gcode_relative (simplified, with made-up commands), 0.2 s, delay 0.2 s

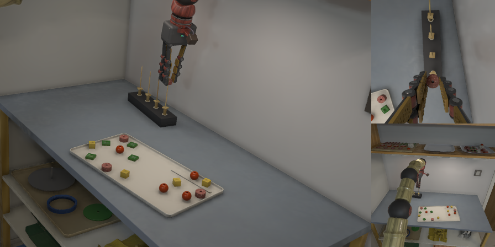R 815 226 161, -1 16 -99, 99 11 1, 24. Base. Camera 134 -1196 691, 43 81 -40, 90 -42 12

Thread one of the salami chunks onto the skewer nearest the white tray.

G91 G1 X-0.6 Y0.3 Z-23.5 A0.0 B0.0 C0.0 S13.0
